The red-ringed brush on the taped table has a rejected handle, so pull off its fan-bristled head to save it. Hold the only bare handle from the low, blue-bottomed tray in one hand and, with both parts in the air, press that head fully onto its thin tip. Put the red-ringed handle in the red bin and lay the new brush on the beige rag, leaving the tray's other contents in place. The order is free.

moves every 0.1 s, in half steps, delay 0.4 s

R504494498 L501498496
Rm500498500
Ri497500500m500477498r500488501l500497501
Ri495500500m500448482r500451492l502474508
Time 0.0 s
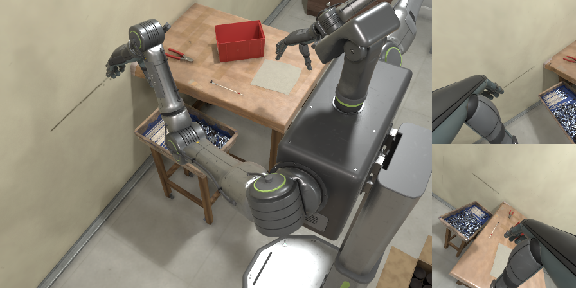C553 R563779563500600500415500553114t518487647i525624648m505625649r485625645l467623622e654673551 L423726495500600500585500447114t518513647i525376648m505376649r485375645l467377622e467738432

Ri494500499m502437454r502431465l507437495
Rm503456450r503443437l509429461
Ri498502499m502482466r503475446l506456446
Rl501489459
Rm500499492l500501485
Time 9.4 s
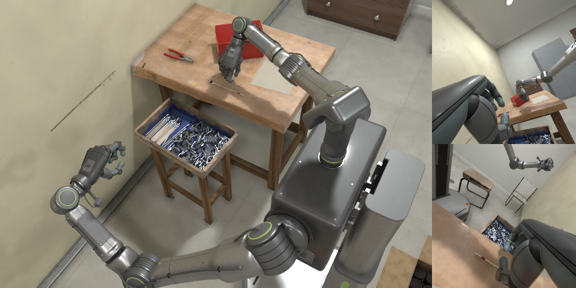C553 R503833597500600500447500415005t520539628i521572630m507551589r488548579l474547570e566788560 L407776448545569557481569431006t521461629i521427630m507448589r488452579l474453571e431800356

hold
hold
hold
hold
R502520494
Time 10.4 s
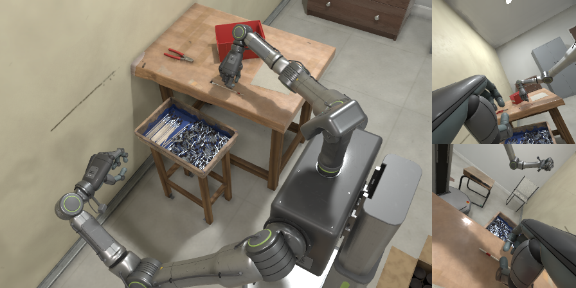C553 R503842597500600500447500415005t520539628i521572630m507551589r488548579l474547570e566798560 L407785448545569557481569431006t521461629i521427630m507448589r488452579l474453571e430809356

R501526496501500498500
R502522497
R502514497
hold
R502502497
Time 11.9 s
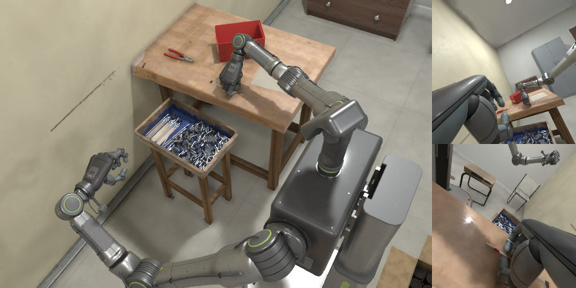C553 R503853596500600500447500415004t520539628i521572629m507552589r488548579l474547570e565802557 L407785448545569557481570431006t521461629i521427630m507448589r488452579l474453571e430809356

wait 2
Rt500503500i500498501
Rt500504500i500496501
Rt500504500
R503506499500500500500t500503500i500496501
Rt500503500i500496501
Rt500503500
Rt500503500i500496501
Rt500503500i500496501
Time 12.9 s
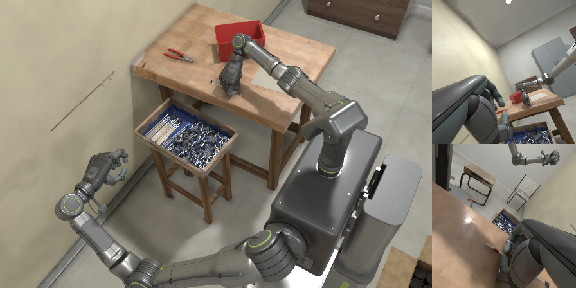C553 R502853596500600500447500415000t521543628i522569629m507551589r488548579l474547570e565802557 L407785448545569557481570431006t521461629i521427630m507448589r488452579l474453571e430809356

Rt500504500
Rt500500499i500499500
Rt501502498i501498499m500500497r500500497l501500498
Ri501497498m500500496r500500496l501501497
Rt500503499
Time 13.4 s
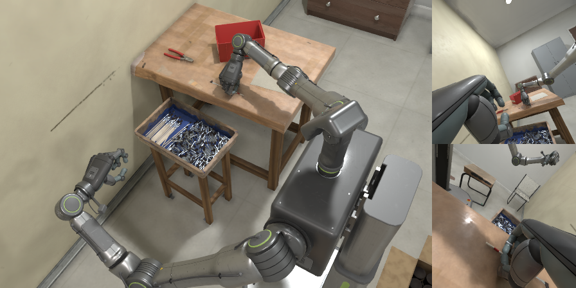C553 R502853596500600500447500415000t521547628i522565629m507551588r488548579l474547570e565802557 L407785448545569557481570431006t521461629i521427630m507448589r488452579l474453571e430809356

Rm500500496r500500496l501501497
Rm500500496l500500497
Rm500500496r500500497l500500497
Rm500500496r500501497l500501497
hold
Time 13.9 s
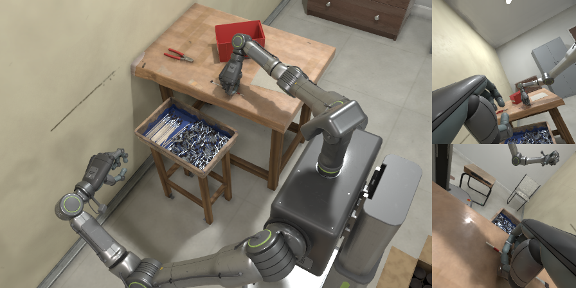C553 R502853596500600500447500415000t521547627i523565628m507551585r488548575l475547568e565802557 L407785448545569557481570431006t521461629i521427630m507448589r488452579l474453571e430809356

Rm500501497r499501498l500501498
R506502499
R506496499r500502499
R506490499
R504482498
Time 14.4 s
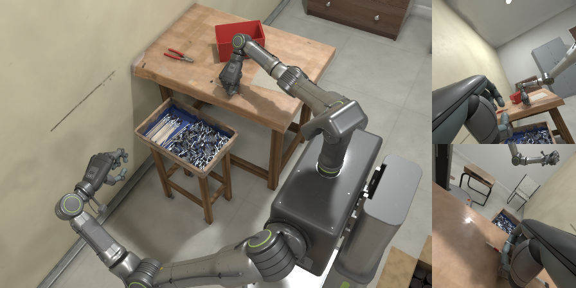C553 R502853596500600500447500415000t521547627i523565629m508552579r489548570l475549563e565802557 L407785448545569557481570431006t521461629i521427630m507448589r488452579l474453571e430809356

R502472497
R501462496
R502458497
R502456497
R502462497
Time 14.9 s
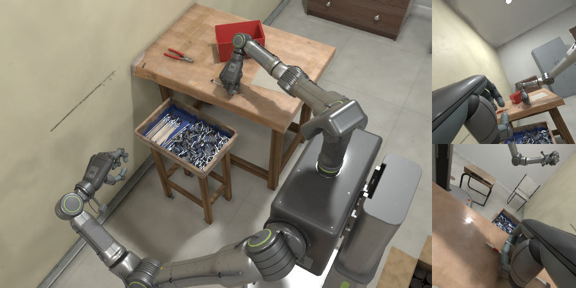C553 R503852596501600500447500415000t521547628i523565629m508553577r488550569l474549562e565802558 L407785448545569557481569430006t521461629i521427630m507448589r488452579l474453571e430809356

hold
hold
hold
hold
hold
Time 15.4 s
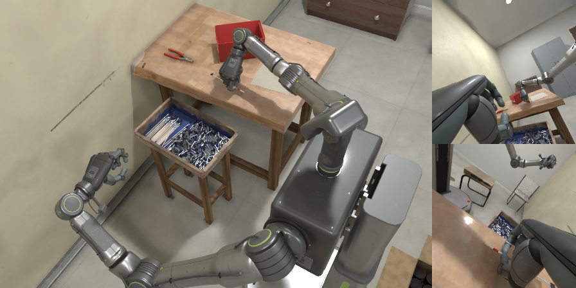C553 R503845596500600500447500415000t521547628i523565629m508553577r488550569l474549562e567800559 L407785448545569557481569431006t521461629i521427630m507448589r488452579l474453571e430809356

R494482484497502501500t501508496i501493497m500500501l500500501 L503496502
R485466469496504502500t502512493i502489494 L504492505
R471444445492506502500t502513493i502488493 L506488509
R463430426489508502500t502514492i502487492l501500500 L508486510498502499500
R455418408484508502500 L510482511499502497500
R452412397482508502500t502515491i502486491m500500499 L510480514
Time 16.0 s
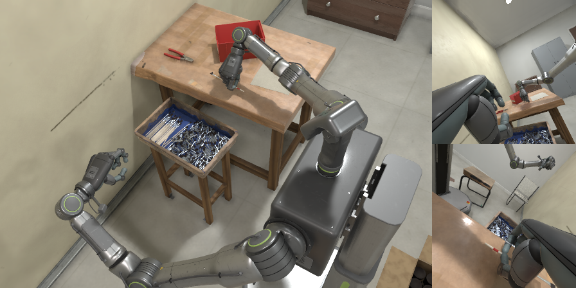C553 R502843595500600499447500415000t521547628i523564629m508553577r488550569l474549562e567800559 L407785449545569557481569430006t521461629i521427630m507448589r488452579l474453571e430809356

R452412390480506501500 L511478517499502497500
R453414386479504503500t502516490i503485491r499500499l500500499 L510476521499502497500
R455418382476500504500 L514472523498502496500
R457420379476498504500t503517489i504484490m500501499 L514470526
R459424376473494504500 L515468529498502496500
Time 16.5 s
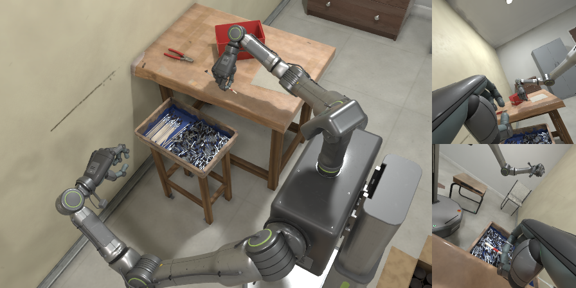C553 R494830581498600492442492419000t521548628i522564629m508553577r488551569l475549563e567802558 L409782451547569556482569430006t521461629i521427630m507448589r488452579l474453571e430808359

R459424376473494504500t503519488i504483489r500501499 L516468530
R460426374472492503500 L516466530499502494500
R457426375472492503500 L516466530499502494500
R459426373473492504500 L515466531499502494500
R457428375473494504500i504483488m500500499r500500499l500501499 L515466531
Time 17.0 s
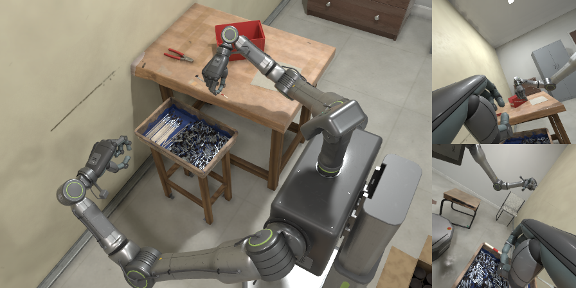C553 R484815558496597478443480420000t521547628i522564630m508553576r488550568l474549562e562804556 L411777456549568554482569430006t521461629i521427630m507448589r488452579l474453571e429806364

R460428374473494504500 L518466531498502496500
R460428374472494506500 L518466531499502494500
R460428374472492506500 L518466531
R459428376473492504500 L516468530499502494500
R459428376473492504500 L515468529
